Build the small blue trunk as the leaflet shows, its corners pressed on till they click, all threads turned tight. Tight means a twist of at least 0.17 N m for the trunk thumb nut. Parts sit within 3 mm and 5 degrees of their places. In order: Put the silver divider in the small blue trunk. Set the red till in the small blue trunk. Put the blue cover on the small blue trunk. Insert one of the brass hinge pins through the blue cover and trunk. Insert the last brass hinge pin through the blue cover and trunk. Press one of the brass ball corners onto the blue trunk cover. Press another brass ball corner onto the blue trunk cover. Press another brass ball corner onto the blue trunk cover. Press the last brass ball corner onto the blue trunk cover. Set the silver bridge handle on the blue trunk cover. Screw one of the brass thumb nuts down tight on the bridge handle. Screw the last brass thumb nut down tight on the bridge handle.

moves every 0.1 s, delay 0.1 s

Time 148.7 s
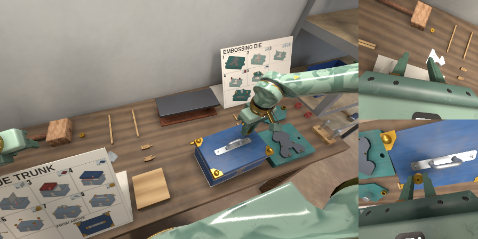C551 R564630344500600499409500458022e614536309 L387605317479587545590499544044e365529235

R505506490500493500500
R503507494500495500500
R501507498
R500506500
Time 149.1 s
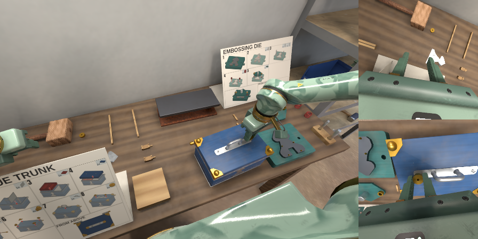C551 R566633340501600500414501449022e615537308 L387605317479587545590499544044e365529235

R500505500
hold
hold
R500500500500525500500
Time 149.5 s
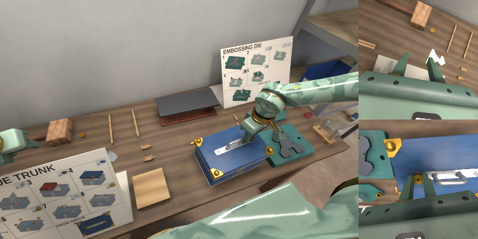C551 R566635340501600500414501449022e614538308 L387605317479587545590499544044e365529235

R500501500500549500500
R500501500501557500500
R500501500501558500500
R500501500501558500500
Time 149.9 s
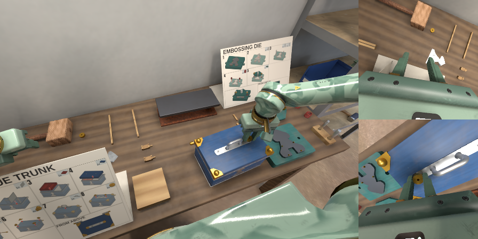C551 R566635340501600500400501503022e615539308 L387605318479587545590499544044e365529235

R500501500501558500500
R500501500501558501500
R500501500501558501500
R500501500501559500500
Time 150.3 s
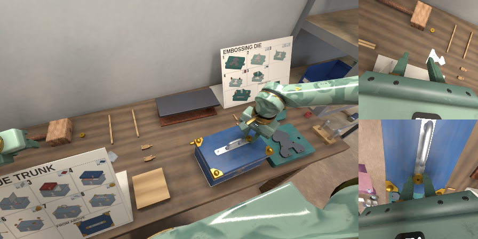C551 R566635340501600500438501578022e616541306 L387605317479587545590499544044e365529235

R499501500501558500500
R499501500501559500500
R499501500501558500500e500501500
R500501500501558500500
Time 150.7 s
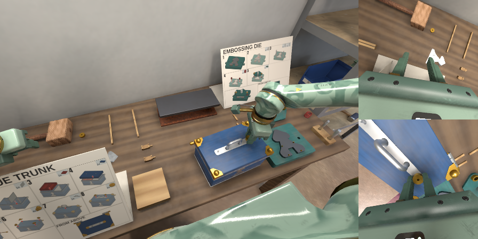C551 R566635340501600500521500598022e616543305 L387604318479587545590499544044e365529235

R500501500501558500500
R500501501501558500500
R500501501501558500500
R500501501501557500500
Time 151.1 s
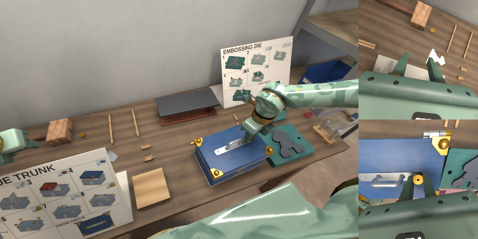C551 R566635340501600499588500547022e616544305 L387604318479587545590499544044e365529235

R500501501501559500500
R500501501501559500500e500500500
R500501501501558500500
R501501501501558499500
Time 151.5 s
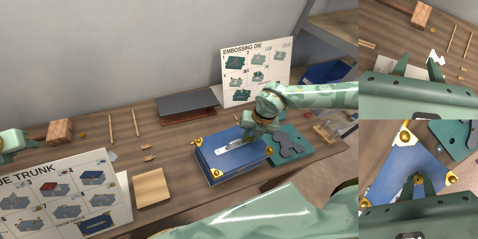C551 R566635340500600499593500463022e617544304 L387605318479587545590499544044e365529235

R501501500501558500500
R501501500501559500500
R501501500500558500500
R501501500500558500500
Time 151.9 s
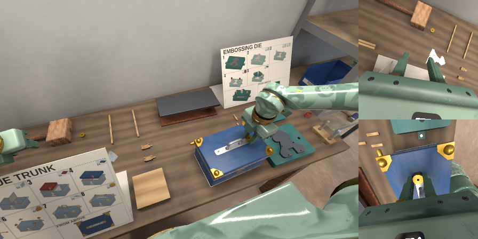C551 R566635340501600500531500405022e617546303 L387605317479587545590499544044e365529235

R501501500500554500510
R501501500500533500500e500498501
R501501500500512500500
hold
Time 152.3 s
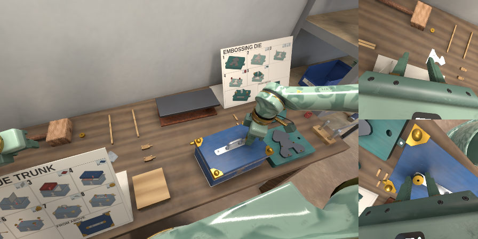C551 R566636340501600500461500408032e617546303 L387605317479587545590499544044e365529235

R500499499500496500500
R500499500500476500500
R500500500500454500500
R500500500500444500500
